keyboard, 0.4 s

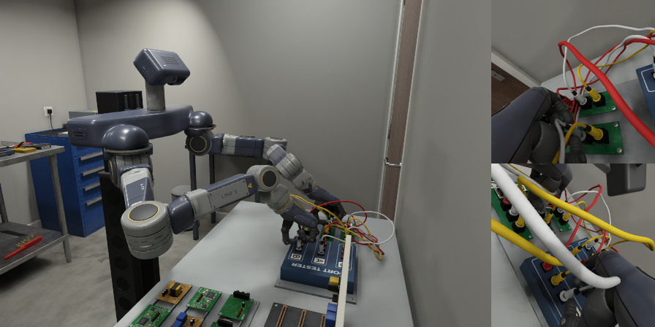R 149 450 805, 0 100 0, 98 0 18, 10, tips 17 29 107, 18 65 108, 6 43 74, -10 40 66, -21 39 60. L 272 463 963, 10 99 0, -99 10 -7, 10, tips 17 -29 106, 17 -65 108, 6 -44 75, -10 -41 66, -21 -39 59. Base. Camera 508, 0 26 97, 100 0 0

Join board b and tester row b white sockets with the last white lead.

R> f1 w1 L> f1 s1 x1 middle 0 1 0
